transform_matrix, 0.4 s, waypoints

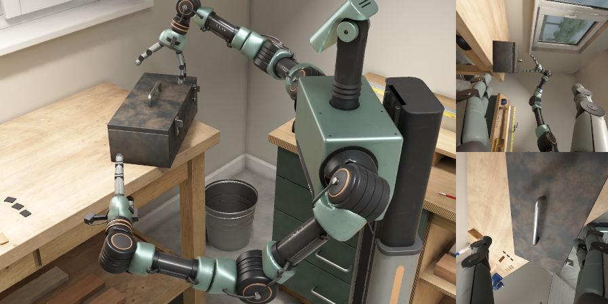R 493 -662 1120, 43 9 -90, -90 12 -41, 126, tips 0 -76 145, 12 85 141, -12 77 146. L 575 -46 1094, 1 -100 9, 2 9 100, 126, tips 0 75 145, 12 -74 147, -12 -74 147. Camera 420 1224 1969, -7 -85 -53, -100 8 1
right matrix: -0.066 -0.902 0.426 0.493 -0.989 0.117 0.095 -0.662 -0.135 -0.415 -0.900 1.120; gripper: 0.126; thumb: 0.000 -0.076 0.145; index: 0.012 0.085 0.141; middle: -0.012 0.077 0.146
left matrix: 1.000 0.023 0.012 0.575 0.010 0.088 -0.996 -0.046 -0.024 0.996 0.088 1.094; gripper: 0.126; thumb: 0.000 0.075 0.145; index: 0.012 -0.074 0.147; middle: -0.012 -0.074 0.147

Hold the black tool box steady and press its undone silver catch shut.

right matrix: -0.072 -0.887 0.456 0.486 -0.988 0.124 0.086 -0.666 -0.133 -0.444 -0.886 1.145; thumb: 0.000 -0.075 0.145; index: 0.012 0.075 0.147; middle: -0.012 0.074 0.146
left matrix: 1.000 0.024 0.011 0.575 0.009 0.089 -0.996 -0.048 -0.025 0.996 0.088 1.094
